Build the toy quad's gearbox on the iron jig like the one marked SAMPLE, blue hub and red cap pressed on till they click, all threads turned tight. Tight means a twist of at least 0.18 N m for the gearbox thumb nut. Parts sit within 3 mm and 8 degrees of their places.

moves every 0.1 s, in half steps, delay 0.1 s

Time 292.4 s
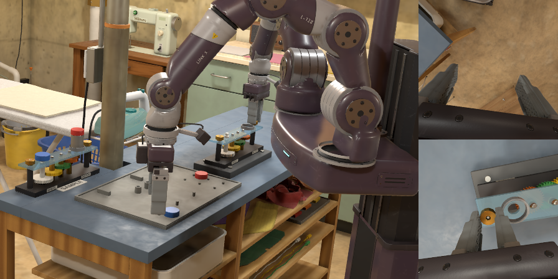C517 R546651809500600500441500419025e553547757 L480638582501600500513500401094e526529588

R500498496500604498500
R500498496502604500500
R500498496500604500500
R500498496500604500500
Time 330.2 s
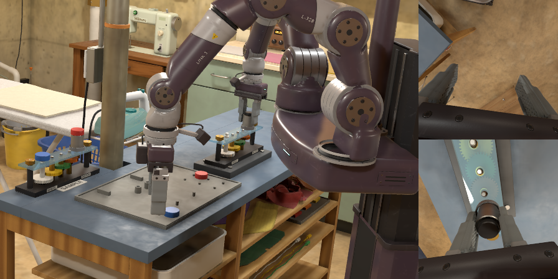C517 R540649799500600500414500551036e550542752 L480638582501600500513500401094e526529589

hold
hold
R502496498
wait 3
R502498498500500500513
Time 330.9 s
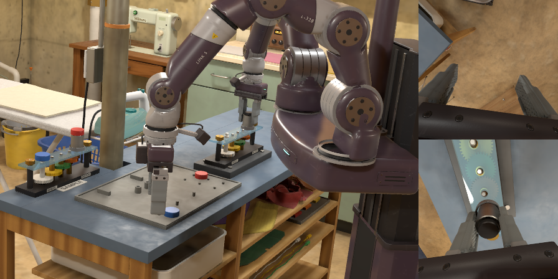C517 R540649799500600500414500551036e550542752 L480638582501600500513500401094e526529589

hold
hold
hold
R502494498
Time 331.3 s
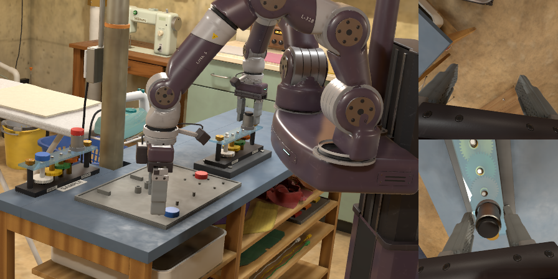C517 R540649800500600500414500551049e550542752 L480638582501600500513500401094e526529588

R500476498
R500454496502498500500
R497432490502492500500
R491428477500484500496
